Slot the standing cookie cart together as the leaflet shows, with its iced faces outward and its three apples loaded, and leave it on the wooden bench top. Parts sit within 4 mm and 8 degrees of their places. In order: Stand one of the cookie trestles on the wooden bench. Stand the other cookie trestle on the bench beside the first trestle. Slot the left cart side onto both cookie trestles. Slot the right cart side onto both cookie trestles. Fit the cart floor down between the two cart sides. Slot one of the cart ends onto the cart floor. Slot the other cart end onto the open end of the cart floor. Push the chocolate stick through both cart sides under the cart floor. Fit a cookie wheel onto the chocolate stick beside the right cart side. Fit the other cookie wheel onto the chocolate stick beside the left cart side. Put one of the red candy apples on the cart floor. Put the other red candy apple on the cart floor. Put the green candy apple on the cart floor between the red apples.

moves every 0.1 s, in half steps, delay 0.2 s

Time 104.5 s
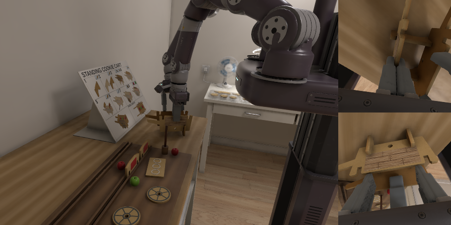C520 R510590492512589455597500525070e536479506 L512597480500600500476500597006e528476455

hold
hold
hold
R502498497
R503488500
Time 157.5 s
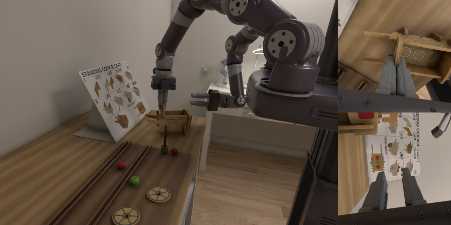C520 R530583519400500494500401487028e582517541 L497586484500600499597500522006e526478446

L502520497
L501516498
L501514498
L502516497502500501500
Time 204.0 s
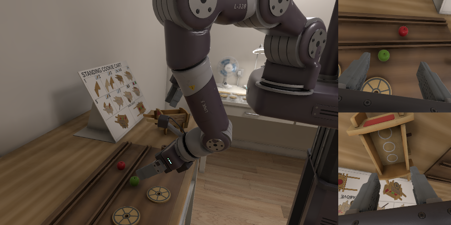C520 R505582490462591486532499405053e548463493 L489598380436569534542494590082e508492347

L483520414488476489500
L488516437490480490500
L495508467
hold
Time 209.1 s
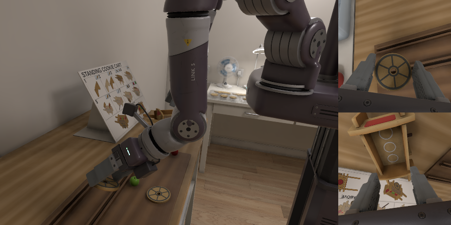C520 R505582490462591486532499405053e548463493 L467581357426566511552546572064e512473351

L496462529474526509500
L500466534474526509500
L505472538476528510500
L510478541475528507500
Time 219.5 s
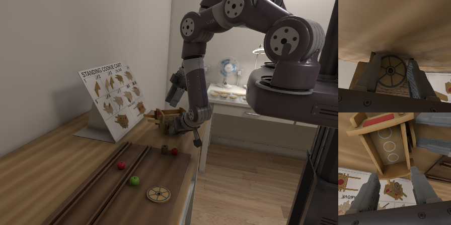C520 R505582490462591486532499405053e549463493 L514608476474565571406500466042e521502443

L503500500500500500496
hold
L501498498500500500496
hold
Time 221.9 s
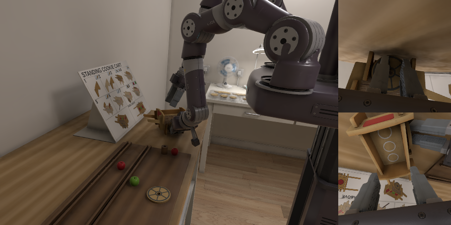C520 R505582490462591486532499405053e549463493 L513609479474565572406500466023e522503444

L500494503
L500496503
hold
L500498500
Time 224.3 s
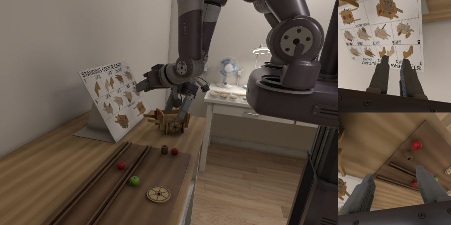C520 R509582447470590470561494421077e547463468 L473553446433543560430489429023e517459409

R503518386494476505500 L423448442506480519500
R499520388494476508500 L425456444504480518500
R495522390493478510500 L432468454504484515500
R492524391491478509500 L445480468502488511500
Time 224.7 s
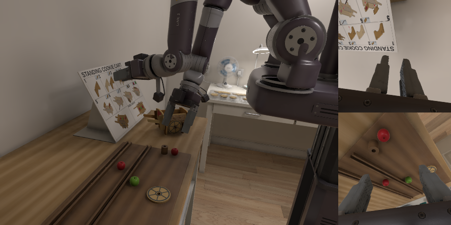C520 R509586423472588462574495433081e546469453 L456543434420532551443484420023e516457401

R488528393490482510500 L470490483501494506500
R486532396489484512500 L494496495500498503500
R482534398488486513500
R478536403488488513500
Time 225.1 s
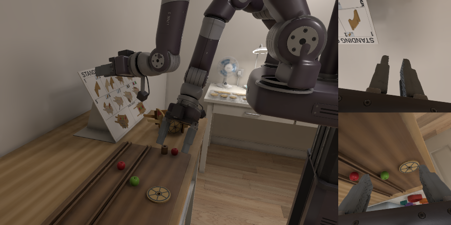C520 R505593397472583452584497446081e546480441 L448541429416527547448482417023e515458398

R478536420489492512500
R479530440490496510500
R488518469
hold
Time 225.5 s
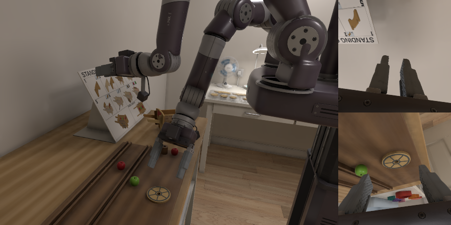C520 R501600382469578445587499450081e546494433 L448541429416527547448482417023e515458399

R502498501
L503498502
hold
hold
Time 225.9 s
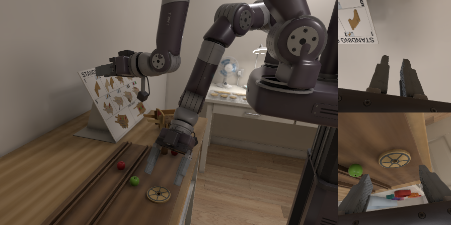C520 R501601381468577445587500450081e546495432 L448541429416527547448482417023e515458399

L503498502
hold
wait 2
R496512485499498502497
R491528471499496502495
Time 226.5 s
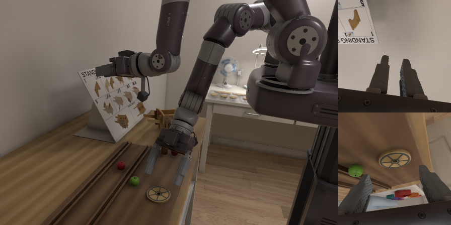C520 R500601381468577445587500450081e546495433 L448541429416527547448482417023e514458399

R493530475
R496524485500498500497
R499520494
R503516500
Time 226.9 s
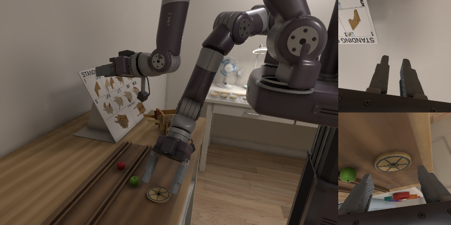C520 R498607376469577444588500452073e545503430 L448541429416527547448482417023e514458399

R502508501
hold
hold
R504498501499500502496
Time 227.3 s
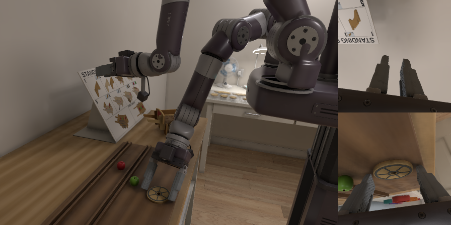C520 R498610376469577444588500452073e545506430 L448541429416527547448482417023e515458399

hold
R502498501500500500496
R502498501
R503498502500500500496
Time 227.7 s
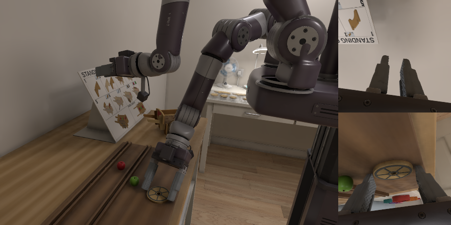C520 R498610376469576443588500452065e545506430 L448541429416527547448482417023e514458399

hold
R502498501500500500496
hold
hold
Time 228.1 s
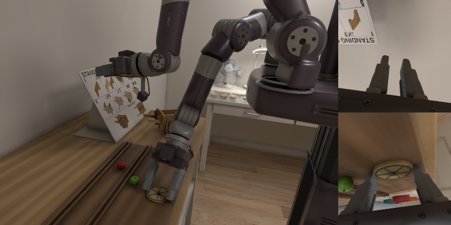C520 R498610376469576443588500452064e545506430 L448541429416527547448482417023e514458399

hold
R503468500
R503438500
R503426500
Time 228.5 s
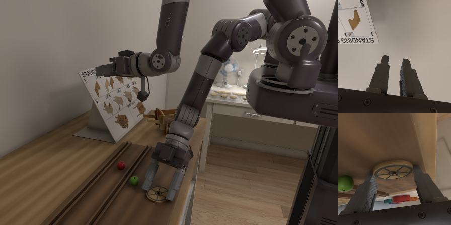C520 R498608376469576443588500452064e545504430 L448541429416527547448482417023e514458399

R504438501
R504460501
hold
R502496501
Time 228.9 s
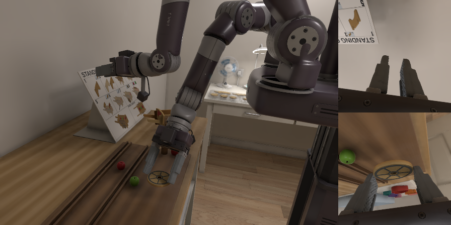C520 R498595376469577443588500452064e546493431 L448541429416527547448482417023e514458399

hold
B500499501
B503491505
B507478514
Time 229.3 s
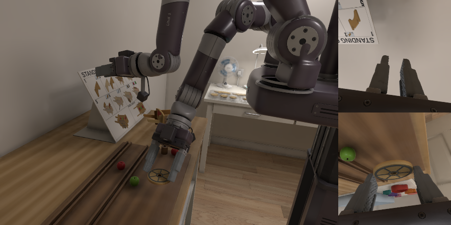C520 R498595376470577443588500453064e546492431 L448541429416527547448482417023e515458399

B512464523
L504496515 B515453529
B517449531
B517451530
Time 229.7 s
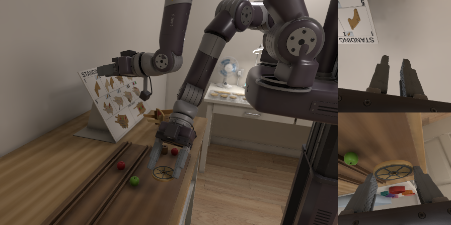C520 R503595386474576441591500459064e547492442 L450541436413527541454482413023e518458409

B514459526
B509472518
B504487508
hold
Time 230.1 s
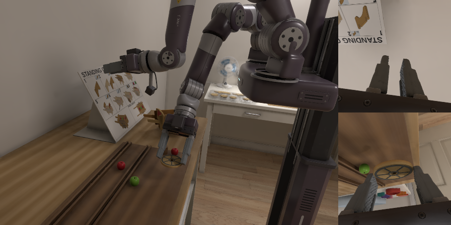C520 R507595396478576439594500465064e547492456 L450541443410527535460481410023e520458420

R503500492
hold
hold
hold
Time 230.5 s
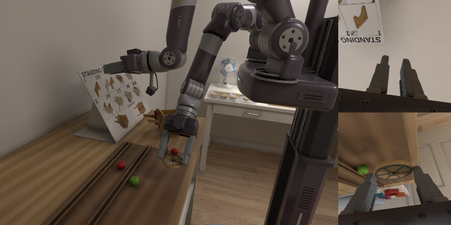C520 R507595395478577440594500465064e547492457 L450541441410527535460482410023e520458420

hold
hold
hold
hold
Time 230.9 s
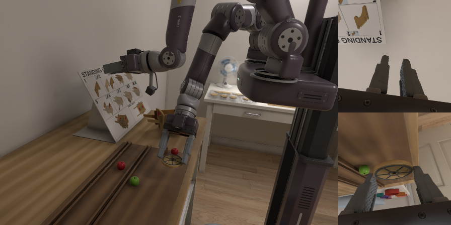C520 R507595396478576440594500465064e547492457 L450541442410527535460482410023e520458421

R509486526504490505500
R515474555507480507500
R519468573510472510500
R522466580511468513500
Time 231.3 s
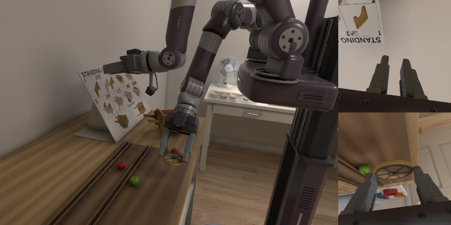C520 R508593401479577440596504472064e546488460 L450541441410527535460482410023e520458421

R522464582509466514500
R521466584509466514500
R518468584508466513500
R517466586507464515500
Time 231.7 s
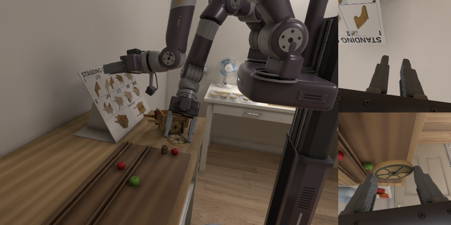C520 R513584420486580441599516499064e545476469 L450541442410527535460482410023e520458421

R515468585504466518500
R512470583502466518500
R508474582500466520500
R505476582500468520500
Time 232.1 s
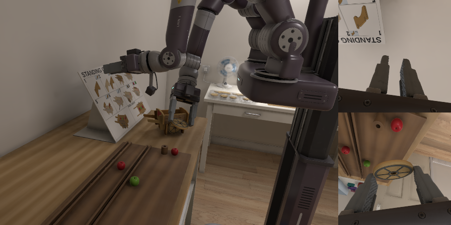C520 R515578435490580440594527521064e544468482 L450541442410527535460482410023e520458421

R502476580499468522500
R501478577499470522500
R498482575500470524500
R495484573499470526500
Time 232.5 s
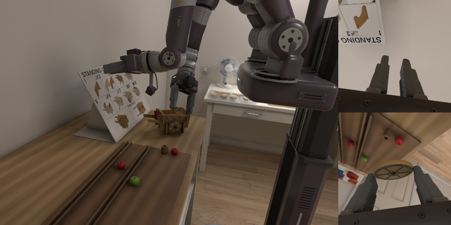C520 R515573454492578437579543543064e543464495 L450541442410527535460482410023e520458421

R494486570497472525500
R493488569496474526500
R489490566497474528500
R487492562499474529500
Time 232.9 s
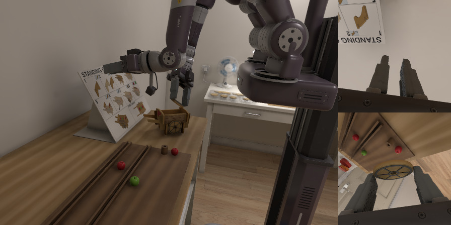C520 R513570469490574433559558556064e543463507 L450541442410527535460482410023e520458421

R488494561499474529500
R488498558497476528500
R488500555497476528500
R489500553499476529500
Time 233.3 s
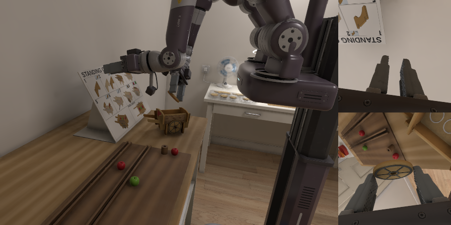C520 R510570481488570430534569564064e542464517 L450541442410527535460482410023e520458421

R488502551499474529500
R488504548500474527500
R490506545500476527500
R491508543500476527500
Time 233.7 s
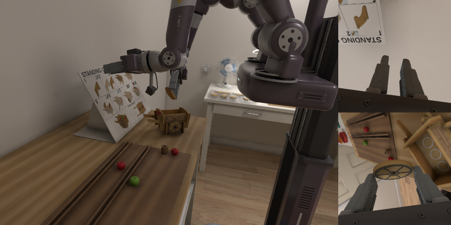C520 R506570492487567427505574567064e542468526 L450541442410527535460482410023e520458421

R491510540500476527500
R492510539499474529500
R494512535500474527500
R494514533500474527500
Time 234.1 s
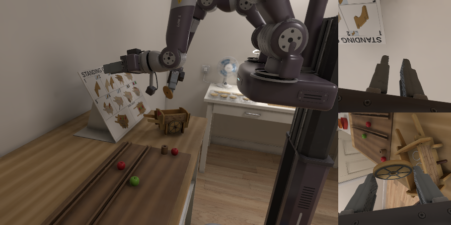C520 R505573500487564424481573565064e541473533 L450541442410527535460482410023e520458421

R493516530500474527500
R497518528500474524500
R497518525500474524500
R498520523500472524500
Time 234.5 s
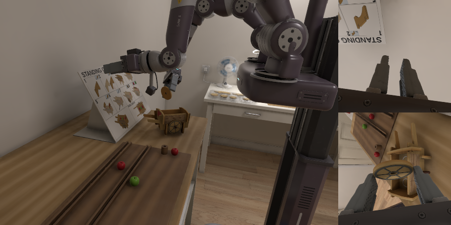C520 R503577507491561421451566557064e540480539 L450541442410527535460482410023e520458421

R499520519500472524500
R500522517500472524500
R499524514500472524500
R502524511500472524500
